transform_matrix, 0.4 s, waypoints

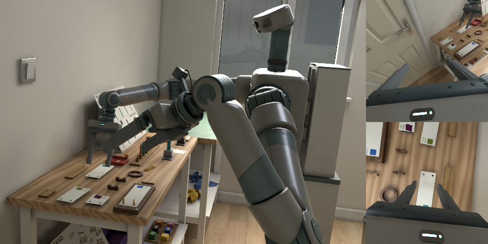R 699 -33 830, 1 36 -93, 100 -3 0, 70. L 391 522 1087, 76 -26 -59, -43 -89 -15, 128. Base. Camera 113 1365 1349, 18 -96 -22, -98 -19 7
right matrix: 0.030 0.999 0.012 0.699 0.934 -0.032 0.356 -0.033 0.357 0.000 -0.934 0.830; gripper: 0.070
left matrix: 0.490 -0.426 0.760 0.391 -0.371 -0.891 -0.261 0.522 0.789 -0.154 -0.595 1.087; gripper: 0.128
base: 0.000 0.000 0.000

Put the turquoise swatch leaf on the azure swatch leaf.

right matrix: 0.038 0.999 0.015 0.699 0.934 -0.041 0.355 -0.033 0.356 0.000 -0.935 0.802
left matrix: 0.489 -0.426 0.761 0.392 -0.371 -0.891 -0.261 0.522 0.789 -0.155 -0.594 1.088
